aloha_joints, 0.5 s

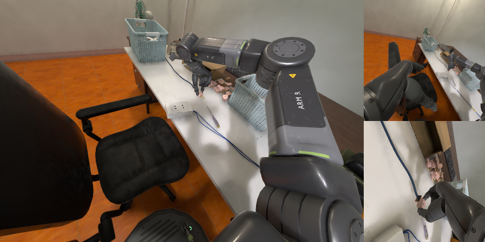R joints 131 42 -128 71 -93 100 -96, 564 -436 59, -45 3 -89, 28 -95 -17, 12, tips 16 29 124, 15 67 125, 6 45 63, -10 42 56, -22 42 51. L joints 99 54 -8 125 -69 95 -85, 340 159 378, -10 -82 -56, -99 9 5, 96, tips 15 12 123, 21 -106 124, 4 -106 125, -13 -107 122, -28 -104 102. Torso joints 115. Camera 206 -46 426, 48 -43 -76, -51 -85 15
[1.721, 0.941, -0.138, 2.186, -1.206, 1.663, -1.476, 1.00, 0.015, 0.012, 0.123, 0.021, -0.106, 0.124, 0.004, -0.106, 0.125, -0.013, -0.107, 0.122, -0.028, -0.104, 0.102, 2.280, 0.740, -2.236, 1.245, -1.619, 1.748, -1.674, 0.12, 0.016, 0.029, 0.124, 0.015, 0.067, 0.125, 0.006, 0.045, 0.063, -0.010, 0.042, 0.056, -0.022, 0.042, 0.051, 0.115]

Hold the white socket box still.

[1.721, 0.941, -0.140, 2.186, -1.207, 1.663, -1.477, 1.00, 0.015, 0.012, 0.123, 0.021, -0.106, 0.124, 0.004, -0.106, 0.125, -0.013, -0.107, 0.122, -0.028, -0.104, 0.102, 2.349, 0.876, -2.204, 1.388, -1.661, 1.643, -1.694, 0.00, 0.021, 0.069, 0.105, 0.023, 0.025, 0.103, 0.006, 0.044, 0.063, -0.010, 0.042, 0.056, -0.021, 0.041, 0.051, 0.115]
